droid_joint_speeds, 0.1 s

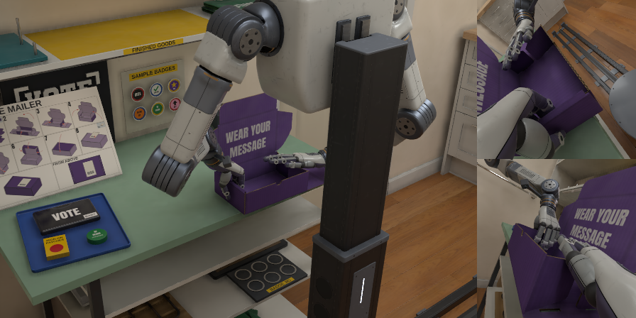R joints -17 20 -7 71 112 -68 -110, 284 -142 833, 6 68 -73, 44 64 63, 29, tips 54 105 75, 27 144 97, 4 153 102, -18 145 97, -40 122 85. L joints 6 30 -50 99 48 -58 -52, 310 69 849, 0 9 -100, 1 100 9, 4, tips 16 -41 121, 22 -60 124, 4 -61 124, -13 -61 121, -28 -60 110. Torso joints 927. Base. Camera -900 934 1766, 71 -53 -47, -59 -80 0

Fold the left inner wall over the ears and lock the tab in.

[0.01, 0.00, 0.00, -0.02, 0.01, -0.01, 0.00, 0.69, 0.017, -0.007, 0.000, 0.000, 0.000, 0.000, 0.000, 0.000, 0.000, 0.000, 0.000, 0.000, 0.000, 0.000, 0.000, -0.09, 0.15, 0.13, -0.21, 1.04, 0.41, -0.90, 1.00, 0.003, -0.011, -0.006, 0.000, 0.000, 0.000, 0.000, 0.017, -0.011, 0.000, 0.000, 0.000, 0.005, 0.017, -0.005, 0.000, 0.000, 0.000, 0.00]
